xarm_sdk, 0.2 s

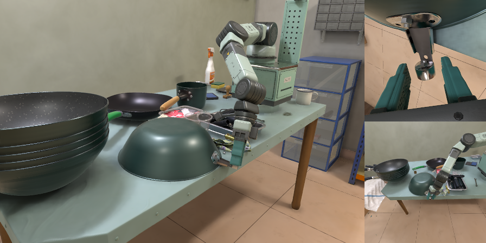R 646 286 719, 42 14 -90, -81 -38 -44, 45. Camera 1301 689 1110, -67 -66 -33, -70 71 2
arm.set_servo_cartesian([646.0, 286.2, 719.2, -153.7, -2.6, -66.4])
arm.set_gripper_position(405)

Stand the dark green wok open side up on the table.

arm.set_servo_cartesian([650.1, 287.3, 709.8, -153.3, -2.9, -66.3])
